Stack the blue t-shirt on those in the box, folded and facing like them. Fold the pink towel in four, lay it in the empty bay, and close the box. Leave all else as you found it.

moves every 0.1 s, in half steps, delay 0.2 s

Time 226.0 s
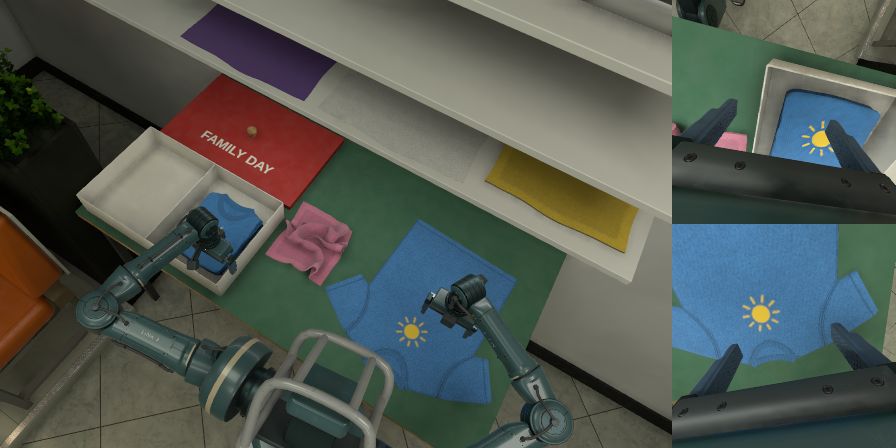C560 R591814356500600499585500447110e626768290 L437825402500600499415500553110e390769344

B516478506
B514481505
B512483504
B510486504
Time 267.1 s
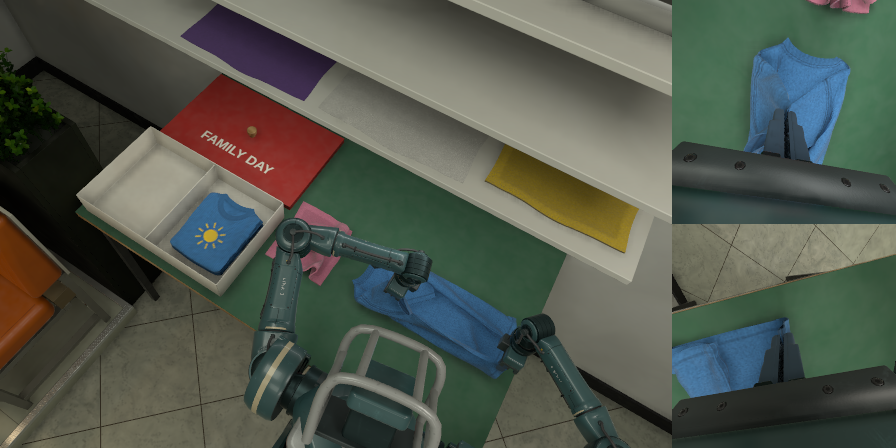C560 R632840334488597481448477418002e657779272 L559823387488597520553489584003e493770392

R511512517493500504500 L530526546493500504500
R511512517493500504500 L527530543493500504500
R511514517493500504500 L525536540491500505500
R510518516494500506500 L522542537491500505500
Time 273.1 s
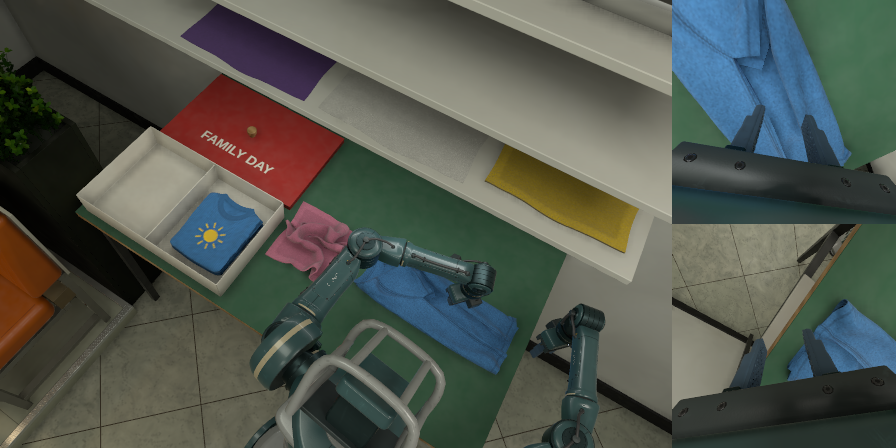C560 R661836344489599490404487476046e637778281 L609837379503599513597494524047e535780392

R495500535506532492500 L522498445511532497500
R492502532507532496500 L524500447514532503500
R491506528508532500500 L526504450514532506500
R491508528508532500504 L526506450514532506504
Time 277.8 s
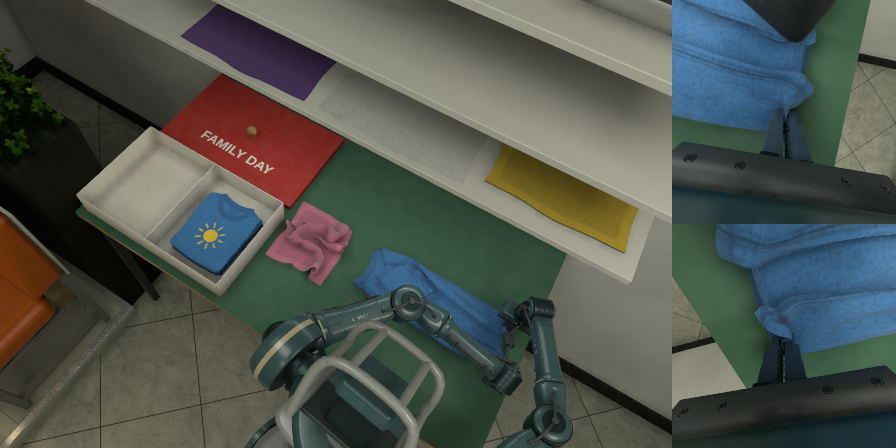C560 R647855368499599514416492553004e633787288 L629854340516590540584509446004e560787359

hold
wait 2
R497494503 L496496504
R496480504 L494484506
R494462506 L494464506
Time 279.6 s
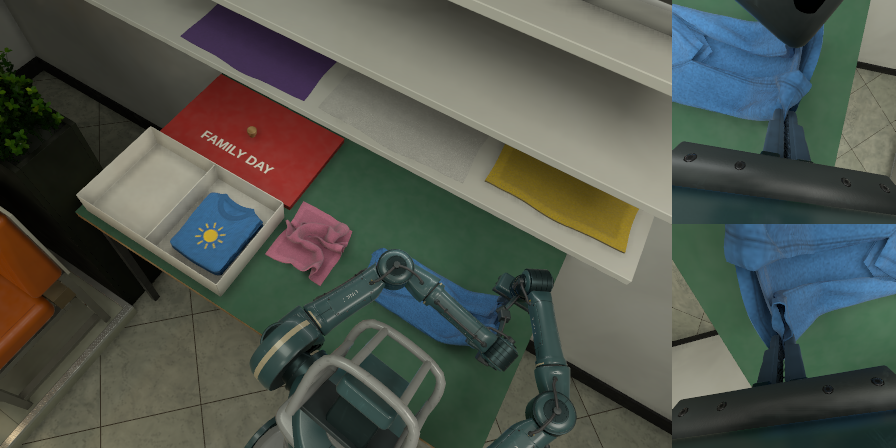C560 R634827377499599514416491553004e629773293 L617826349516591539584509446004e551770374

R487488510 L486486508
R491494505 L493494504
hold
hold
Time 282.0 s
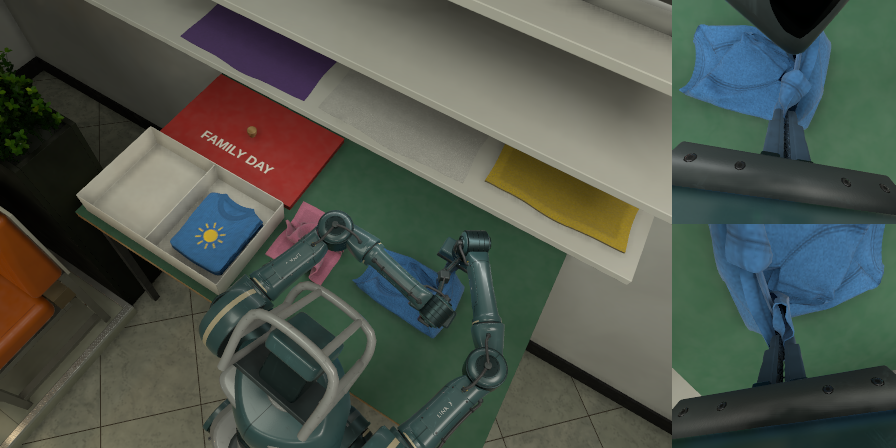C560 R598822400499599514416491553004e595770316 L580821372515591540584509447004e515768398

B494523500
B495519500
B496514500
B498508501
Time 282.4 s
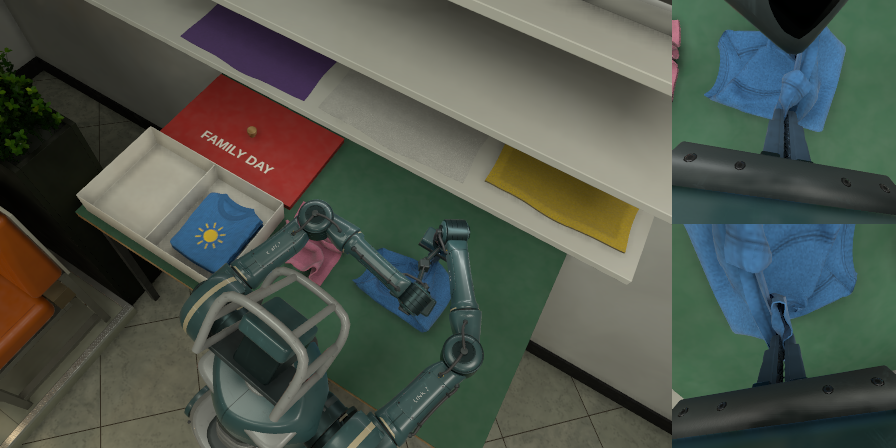C560 R587822406499599514415491553004e584770323 L570821378515591540584509447004e504768405

hold
hold
hold
hold
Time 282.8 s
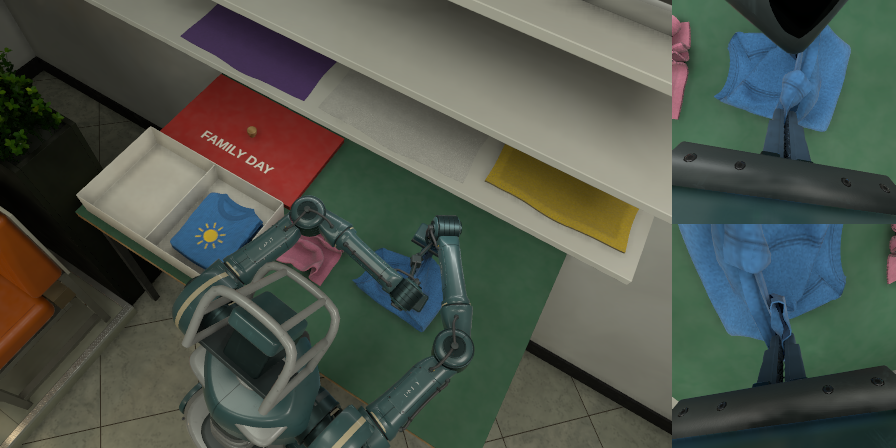C560 R583822409499599514415491553004e580770325 L566821381515591540584509447004e501768407

hold
hold
R493504504499500499500 L493504504499500499500
R484510510497500497500 L484510510497500497500
R473518518496500493500 L474518516496500493500
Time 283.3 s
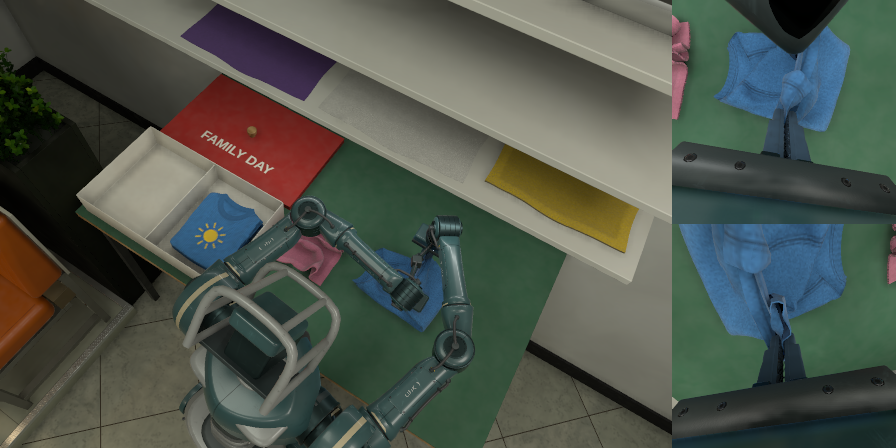C560 R583822408499599514415491553004e581770325 L566821380515591540584509447004e501768407

R468524522495500491500 L469524519495502491500
R466528522495500491500 L466528522495502491500
R467530521495502491500 L466530522495500491500
R470532521495502491500 L470530521495500491500
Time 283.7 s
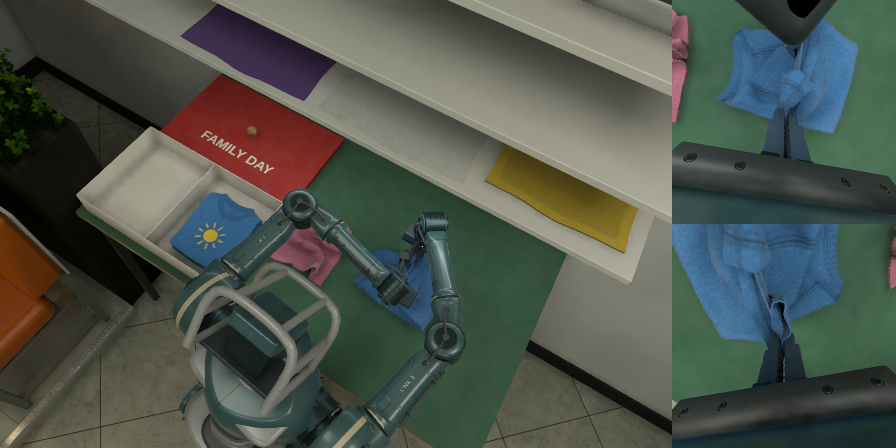C560 R578826412504599511415497553004e577771330 L560825384520591537584503446004e495770413

R471534519495500491500 L471532519493500493500
R471534519496500490500 L473536518494500494500
R473536518497500491500 L473536518496500493500
R474540516496500493500 L474538516495500491500
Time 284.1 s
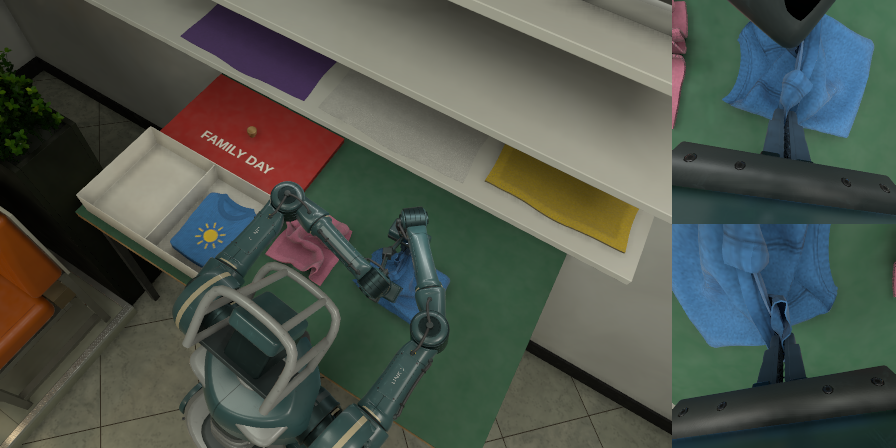C560 R571833416510599507416505553004e570774337 L554832389526591533584496446004e487774421

R476540515493500493500 L476538515495500491500
R479540512493500490500 L477540514495500491500
R480542511493500490500 L481542512493500490500
R484538510495500491500 L484538510495500491500
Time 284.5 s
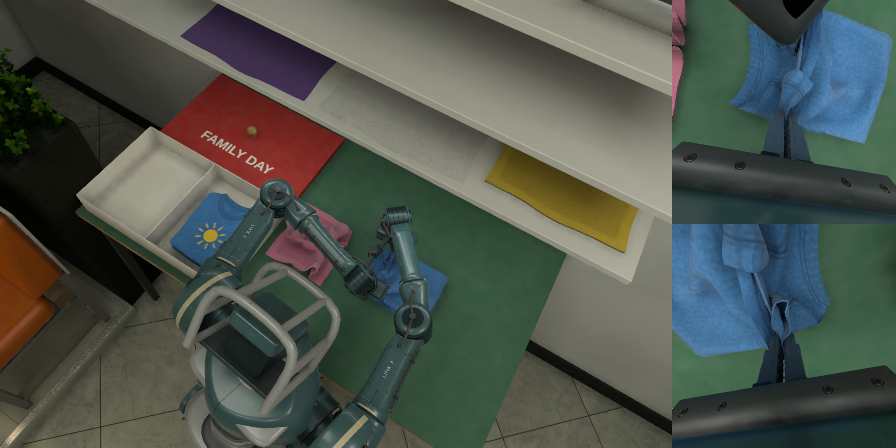C560 R565841420516599503416512553004e562778343 L548841392531590529584489447004e479779427

R487534507496500493500 L487532507495500491500
R493526504497500494500 L493524504496500493500
R494518503499498496500 L496518504
L499508501499500499500
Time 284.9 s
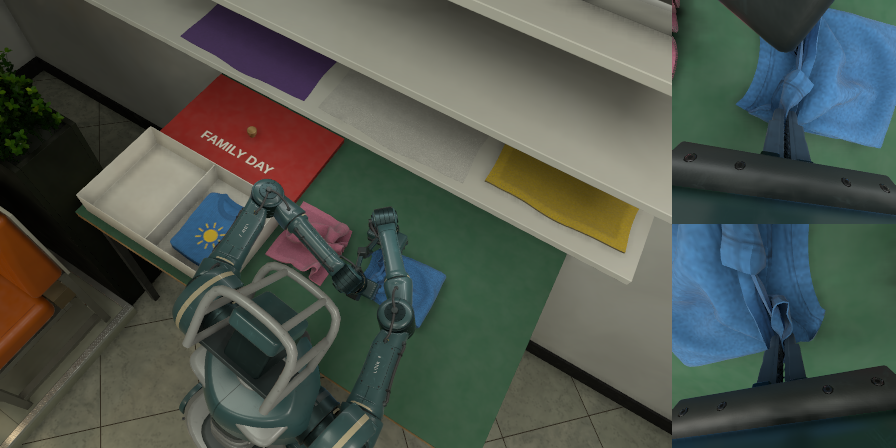C560 R562849422522598499417519553004e553784347 L545848394537589526583481447004e472785430

R500502500499500499500
L500500500
hold
hold
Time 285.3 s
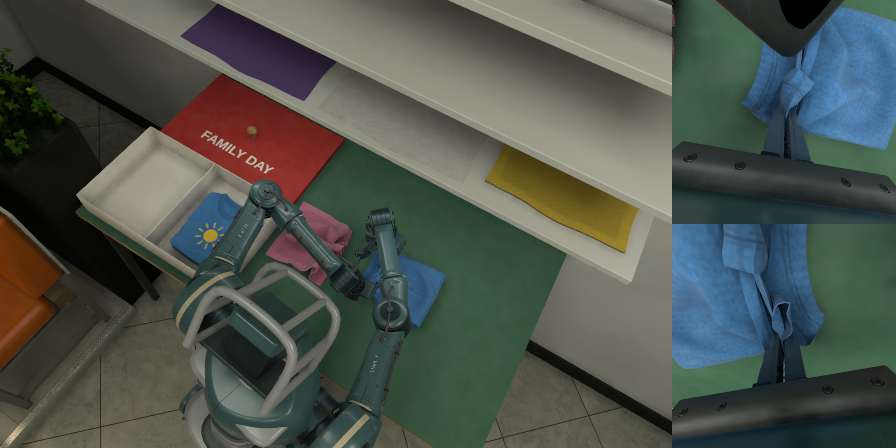C560 R562850422524597499417521552004e551785348 L544850394538589525583480448004e470787431

hold
R500498500500500500510 L500498500500500500510
R499496501500500500518 L500496500500500500518
R497496503503500503500 L497496503
R491496505503500506508 L490496507500500500507e490492504
R484496510507500510500 L483494511e480490508
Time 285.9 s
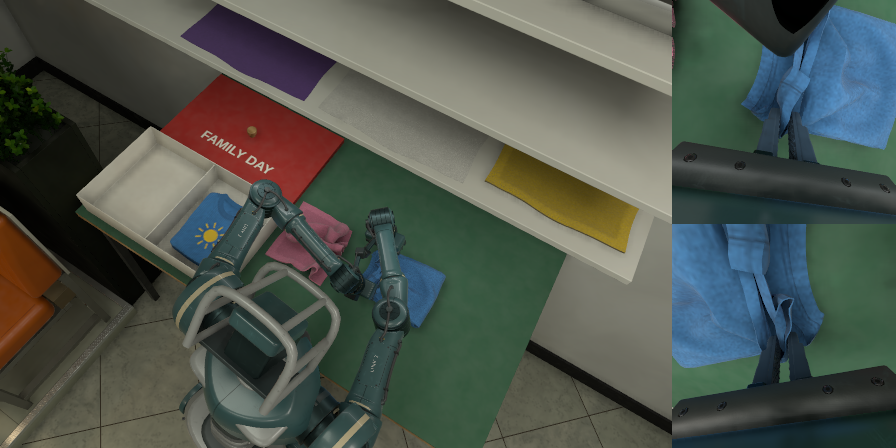C560 R562850422524597499417521552016e550785348 L545850394538589525583480448017e470786431

R476494515508500514500 L477494514e477488508
R477490517508500514500 L476492515e473490509
R479486515508500514504 L477486517500500500504
R486470508508500509500 L481472512501500501500
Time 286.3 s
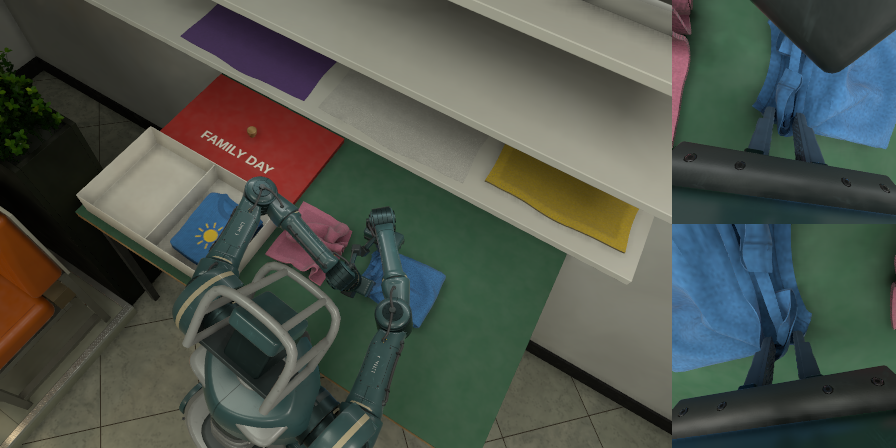C560 R559849424517599503416513553024e552785348 L541848396538589525583480448024e467784432

R494456503507500504508 L481462510501500504508
R499444499507500504500 L476448518500500506500
R506436492507500504505 L464438529498502510505
R527450471507500502500 L458450537496502513500
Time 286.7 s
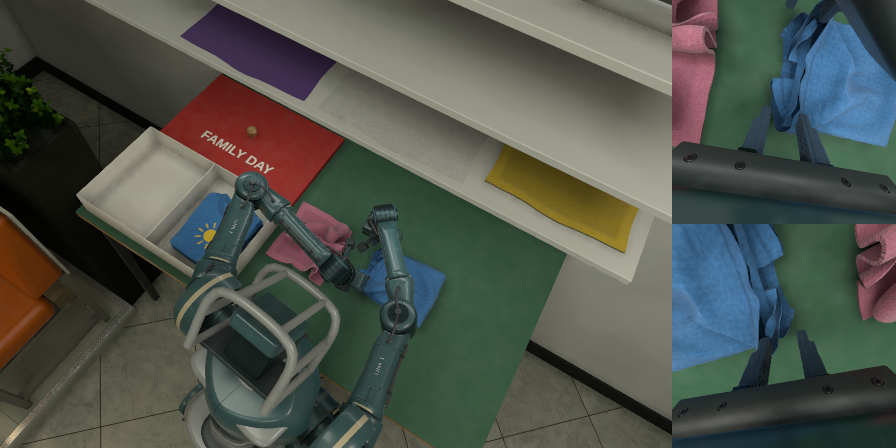C560 R555843426510599508416504553036e555782346 L537843399537589525583481447036e461781434

R546470456506500500500 L460468542494502514500
R537488467 L477486528
L493494510
L499500501
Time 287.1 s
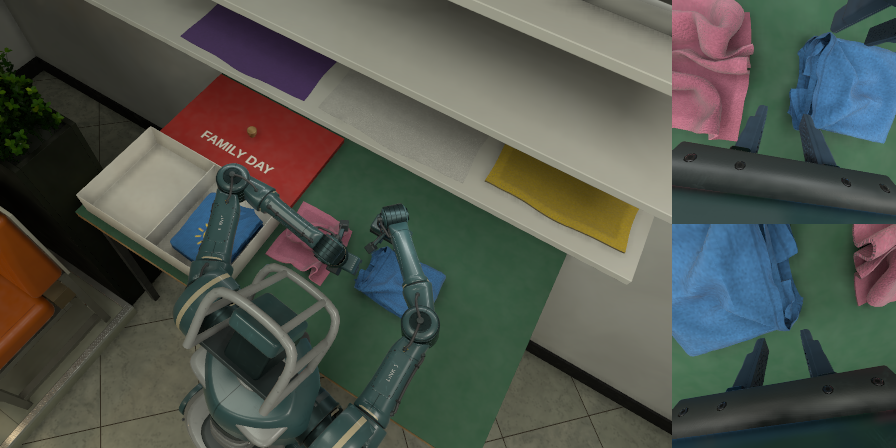C560 R561833420508599513416500554041e567775339 L528833406530593522583486447041e450775435

hold
hold
hold
R529496475501500499503 L488494517496500504503
R556492449503500497506 L477490534494500508507
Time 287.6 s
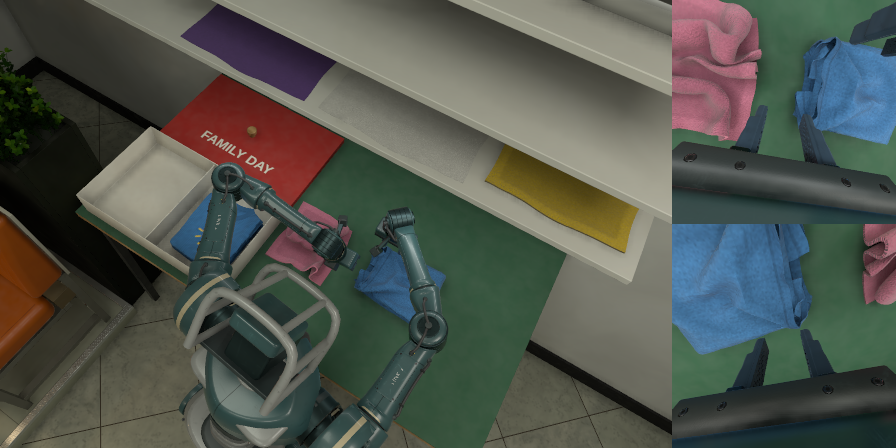C560 R562833419508599514416500554041e569775337 L527832407529593522584487447041e449775435

R571490435506500497500 L477488542493502513500
R559492437506500497505 L486492544491502514504
R529496435507500490500 L509496553487502515500
R491500436512500486503 L533502557483502514503
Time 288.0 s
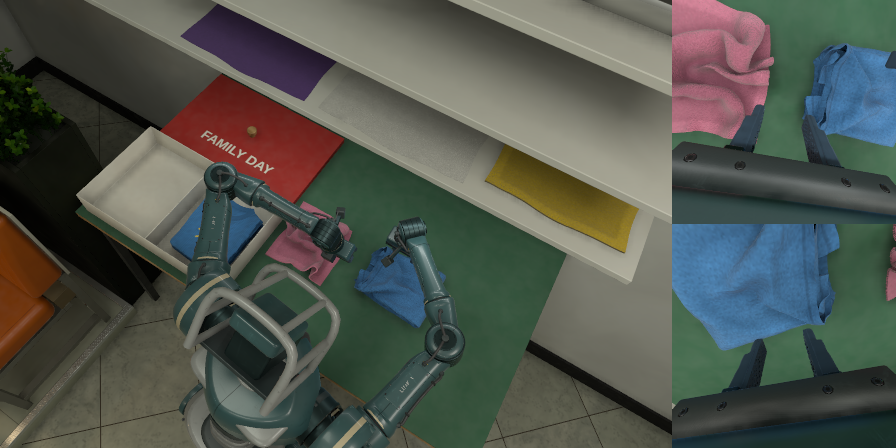C560 R572831410510598516415500553047e579773327 L524830413524595518584489447048e443775436

R464502431513500485500 L547506560481502512500
R452504433510500487500 L550506558484502512500
R442508442507500487500 L554506551486502511500
R433512459507498487503 L559510538486502508503e568502487
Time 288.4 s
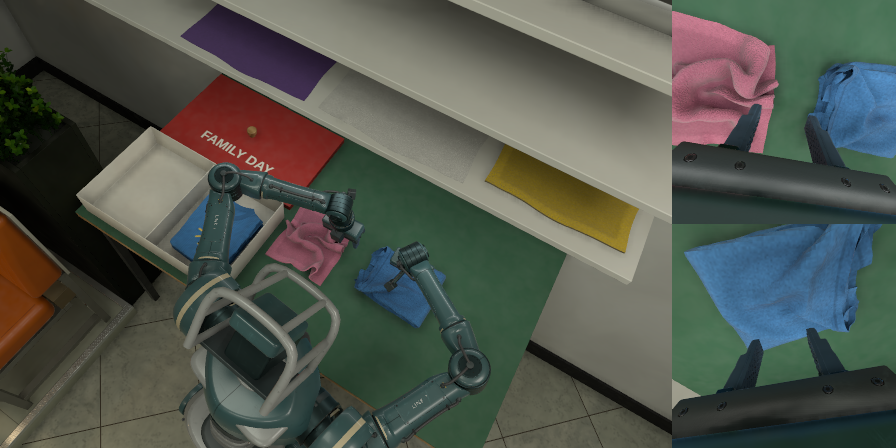C560 R572831396518595524416503554055e588769313 L529830425514599506584491447055e448776436

R424514490504498490500 L559514515489500505500
R418518518500500494500 L562516495493500501500
R417520535497500494500e452498577 L560522481494500500500
R426524538499500496500 L553526477496500501500
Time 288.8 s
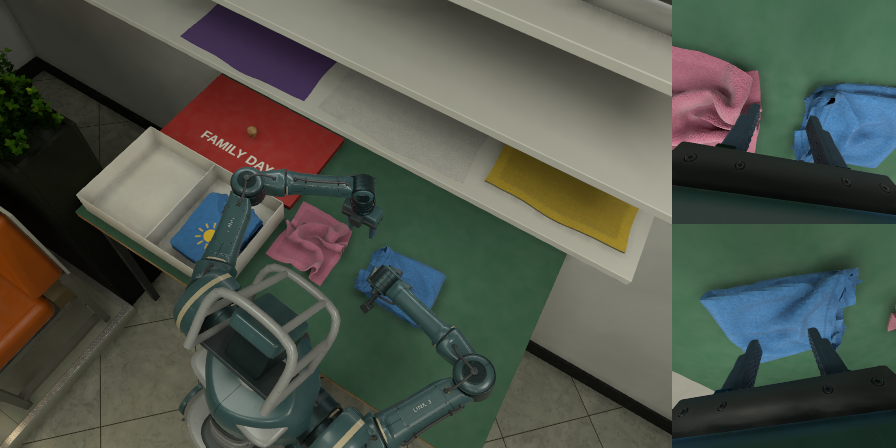C560 R559833388526592529416507553058e588767312 L541832433507600495584491446058e462777433

R436530534500500497500 L544534477
R450534529 L531540481
R466528522 L519534488
R479522515 L511526492
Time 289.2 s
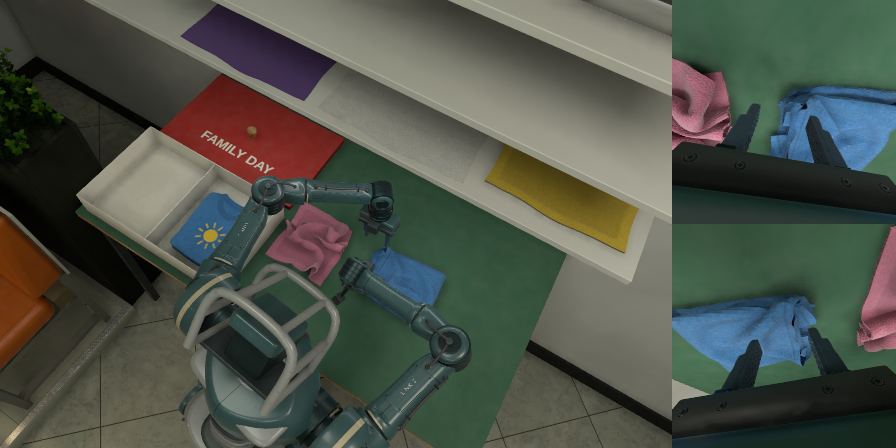C560 R543838395529591528416510553058e578769327 L553838428506599491584490446058e475780429

L507512496
R497504503 L501504499
R500500500
hold
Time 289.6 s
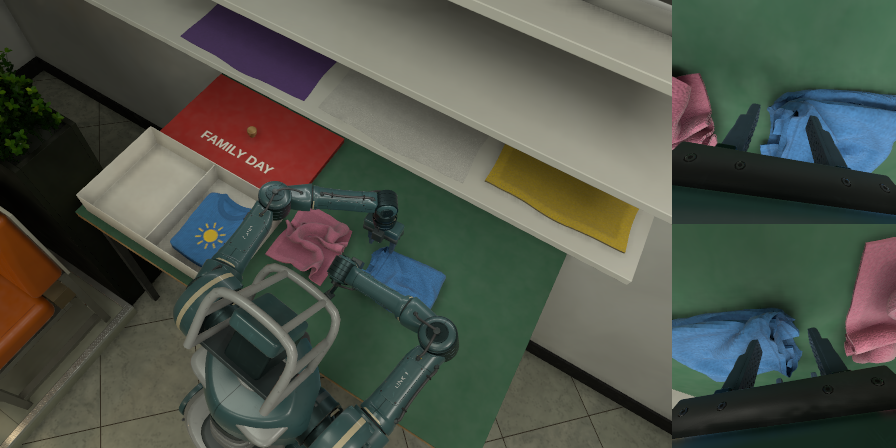C560 R538843398529591529416510553058e574772332 L556844426506599491584490447058e478783427

L500500500
hold
R501510499497500497504 L501510499497500497504
R504530499495500491500 L504530496493500493500
R504542499495500491500 L504542496495500491500
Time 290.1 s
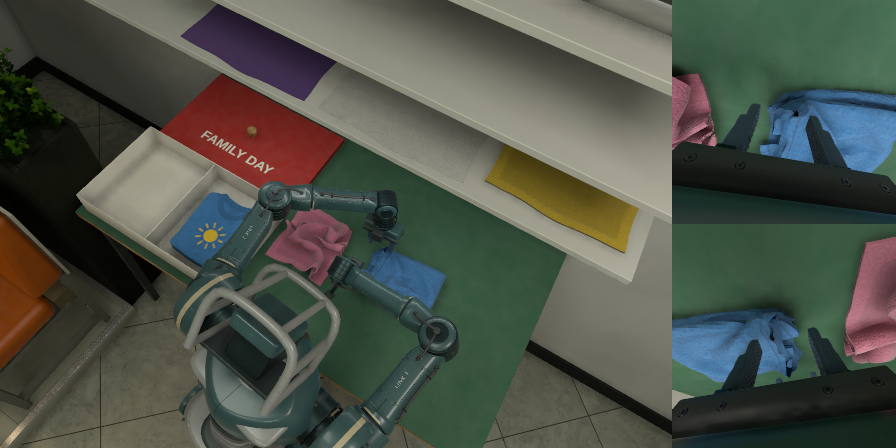C560 R538843398529591529416510553058e574772332 L556844426506599492584490447058e478783427

R503538500 L503538497
R501528499 L501528499
R499522499 L501522499e499504499
R500516500 L500516500
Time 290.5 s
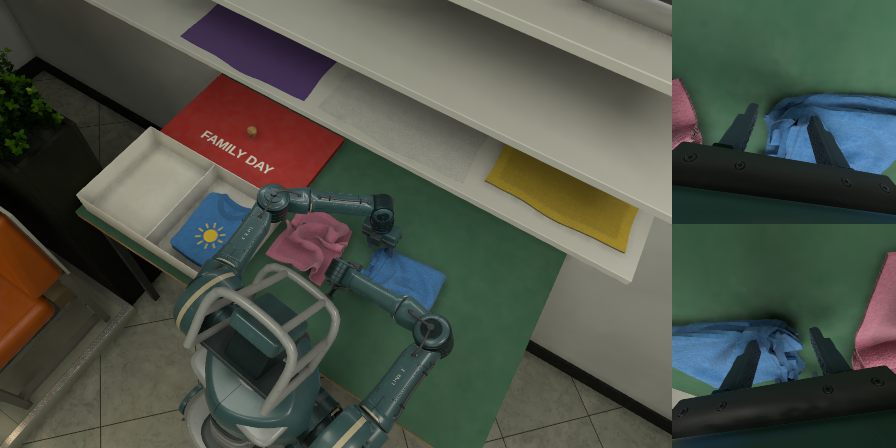C560 R538850398534591526417516553062e572775335 L556851426511599488583485447062e476788428

R500510500 L500510500
R500506500
hold
hold
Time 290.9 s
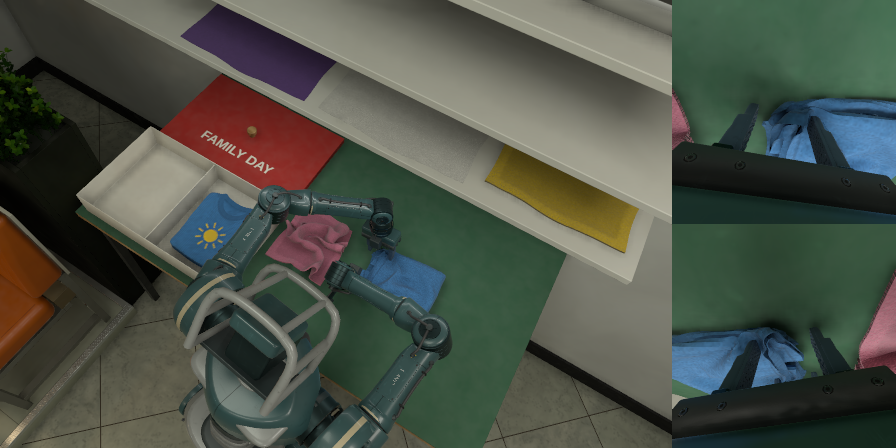C560 R538854398534591526417516553062e572778335 L556854425511599489583485447062e476789428

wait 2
R500502500 L500506500
R500504500500500500493 L500506500499500499494
R503504500499500499500 L501506499
R506504497497500497489 L504506496497500497487
R510504496496500496500 L507506493496500496500
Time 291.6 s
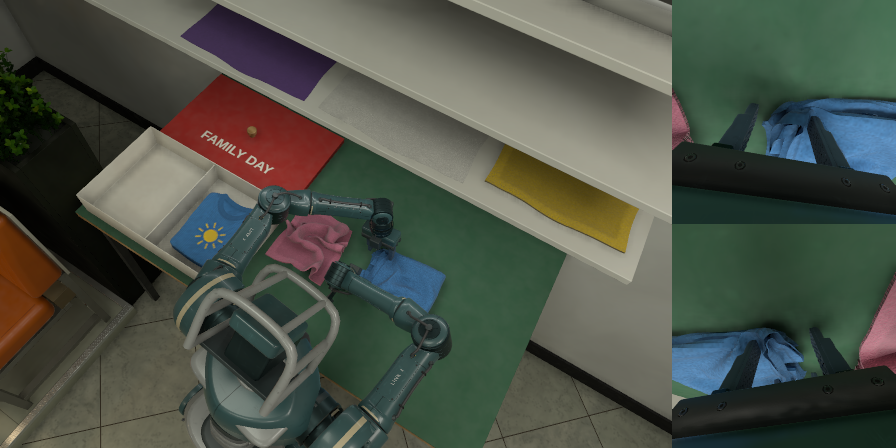C560 R538854398533591526417515553060e572778335 L556854425511599489583484447062e476789428

R511502495497500494493 L509504495496500496493
R511504495496500493500 L510504493494502494500
R511502495496500493492 L509504495494500494490
R511504495493500493500 L509504495496500493500
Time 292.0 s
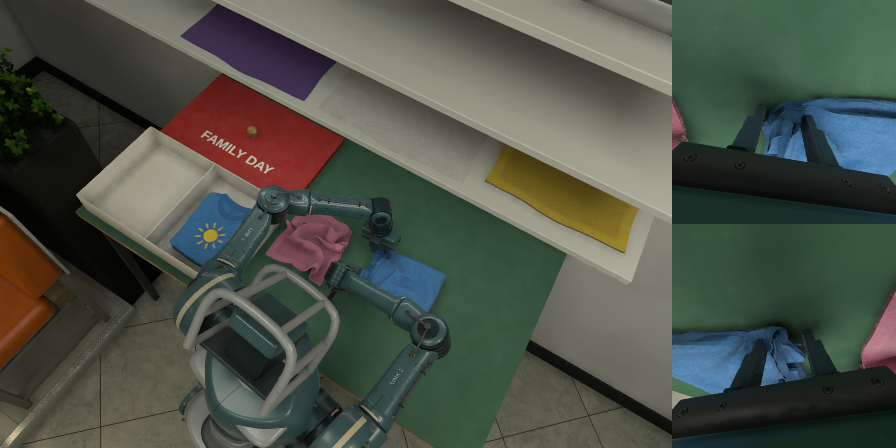C560 R539854397536590525417518552042e571778336 L557854425514598487583482448043e476790428

R510502496495500491493 L509504495495500491494
R511502495493502490500 L509504495493500490500
R510502496493500490493 L509504495493500490492
R510502496490500487500 L510504493492502489500
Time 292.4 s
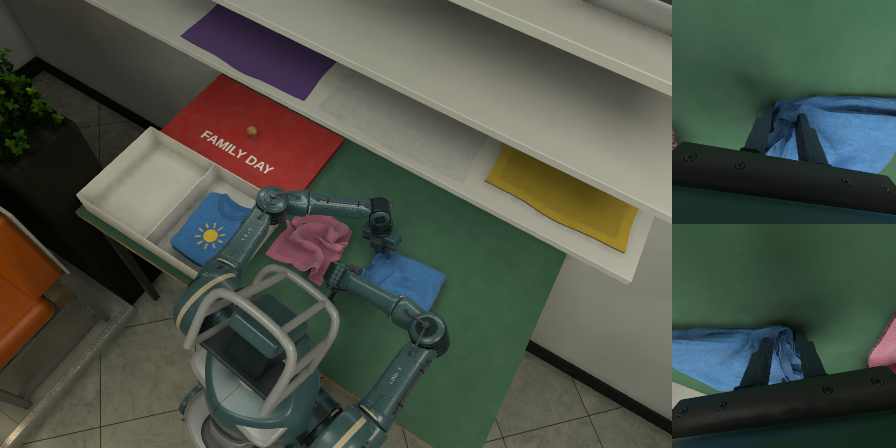C560 R541854396540589522418524551028e570777336 L559854424518597484582476448029e475791428

R510502496490500484493 L509504495490502487493
R509502495488500481500 L507504496488500481500
R509502495486500480494 L507502496486500480493
R510504496492500486500 L507504496490500487500
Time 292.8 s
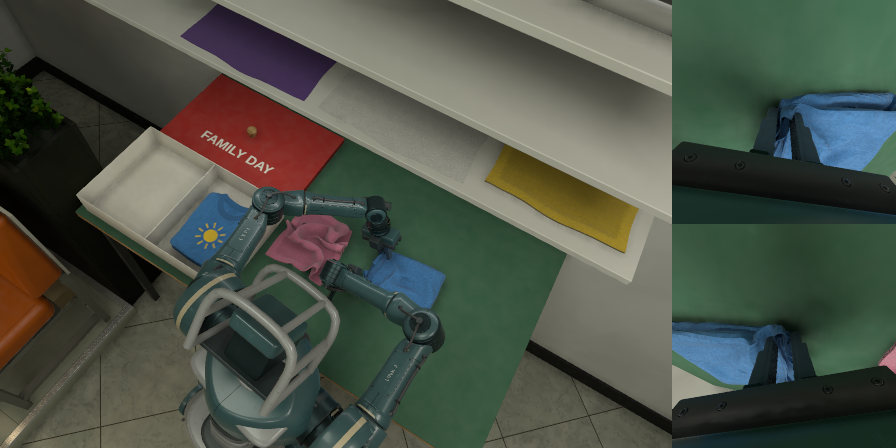C560 R542854396548586517420534550015e567777339 L560854423526594478579466449016e472793429

R510504496497502494500 L506508494497500494500
R509506497499502499500 L506508494499500499500
hold
R504506499499500499495 L503508497500500500495
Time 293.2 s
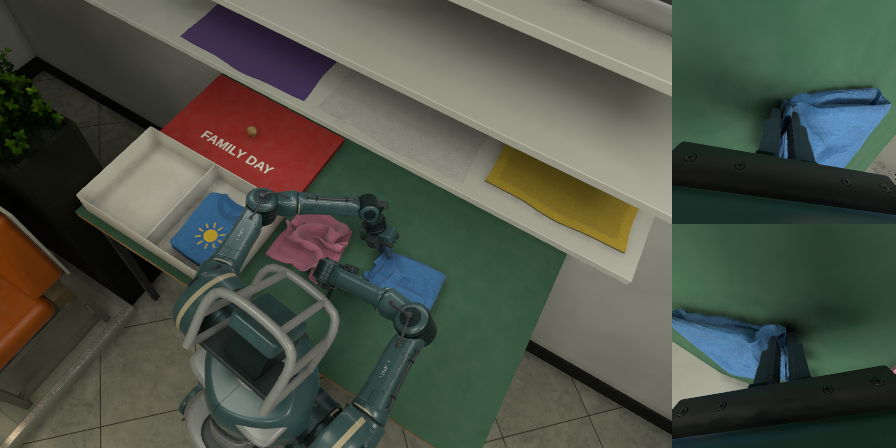C560 R543854395556582512424545547010e563776342 L561854422536589473575455452010e468797431

R504506499500500500495 L503508497500500500495
hold
hold
hold
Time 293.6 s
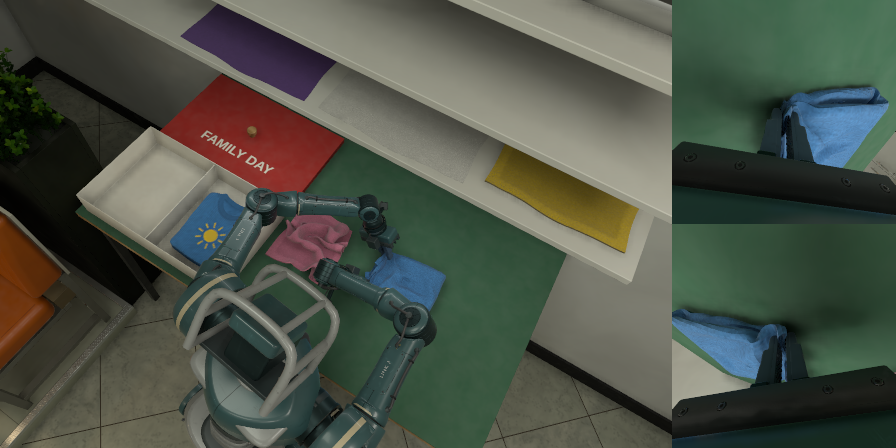C560 R544854394557581512425546547007e562776342 L562854422537589473575454452008e468797431

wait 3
R504490501500500503500 L503494497501500504500
R507474499503500506500e514476489 L507478496503500506500e517480497
R511454495505500509500 L513458493504500507500e521464496
R516438490507500510500 L516442490505500509500
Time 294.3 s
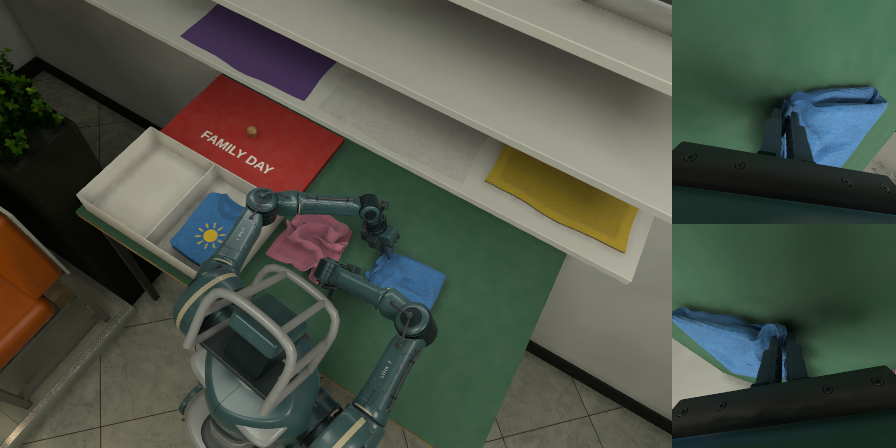C560 R544852394556582512425545548007e563776341 L562852422535590473576456452008e468796431

R517432486507498510500 L514432489507498510500
R516432485504496510500 L514430486507496510500
R516434482504492510500 L513432482505494509500
R516436476505490509500 L512436478504492510500
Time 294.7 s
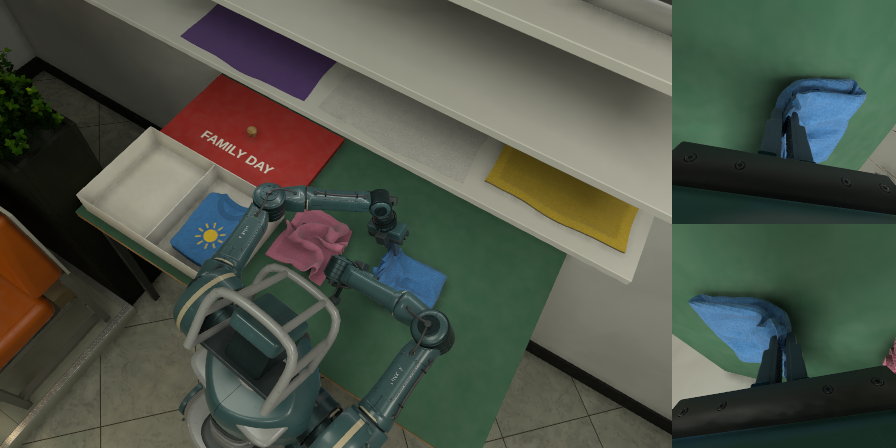C560 R548840392550585516421537549007e570768335 L565840420529593477579463451007e474788429

R516436471505490509500 L509438475504490510500
R513438468505490509500 L505440473505488509500e523454486
R512440466505490509500 L498440474505488509500e516452488
R512444463504488510500 L491442476504486510500
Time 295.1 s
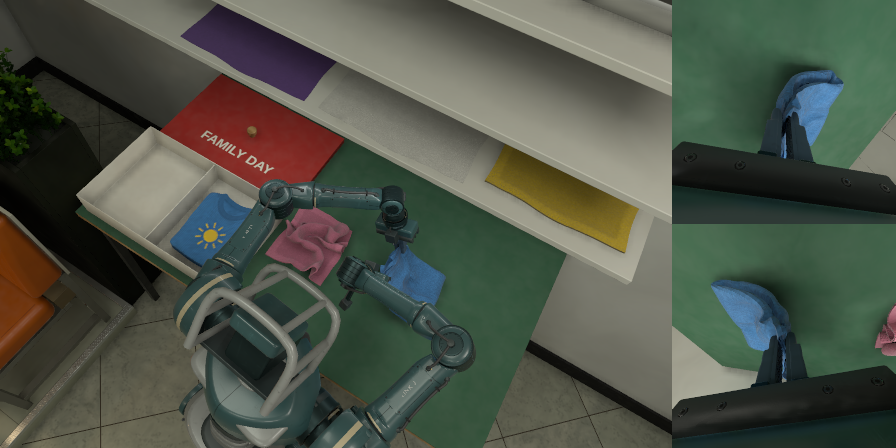C560 R551826387543588523415530544007e578760324 L568826415524595482584470455007e479780427

R509450463503480509500 L482450476503480509500
R505456465501474504500 L476458476501474507500
R499460462501472504500 L469460474501472504500
R497464459501472504500e521490435 L465462470501472504500
